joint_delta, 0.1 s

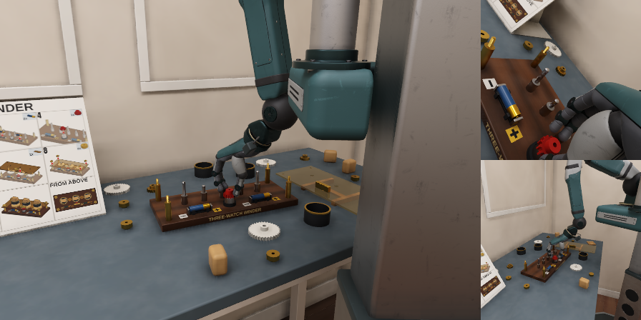R joints -52 59 135 -54 0, 288 316 64, 4 5 -100, 62 78 7, 27, tips 15 26 124, 24 68 125, 6 68 125. Torso joints 828. Base. Camera -489 266 385, 95 3 -31, 3 -100 1

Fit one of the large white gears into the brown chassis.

R500480512508500498t499501500i500499500m500499501 B500500500
